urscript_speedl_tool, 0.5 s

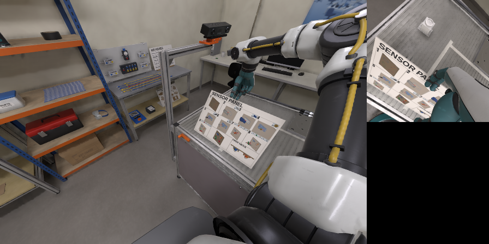R 266 331 564, -36 86 -35, 61 50 61, 63, tips 15 8 124, 23 85 125, 7 85 125, -10 40 66, -22 39 59. Base. Head -30 42. Camera 1544, 0 67 74, 100 0 0

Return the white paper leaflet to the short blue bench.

speedl(in_tool([0.000, 0.000, 0.000, 0.00, 0.00, 0.00]), a=5)
rq_move(88)
set_thumb([0.000, 0.000, 0.000])
set_index([0.000, 0.000, 0.000])
set_middle([0.000, 0.000, 0.000])
set_ring([0.000, 0.000, 0.000])
set_little([0.000, 0.000, 0.000])
set_base([-0.026, -0.072, 0.001])
set_head([0.00, 0.00])
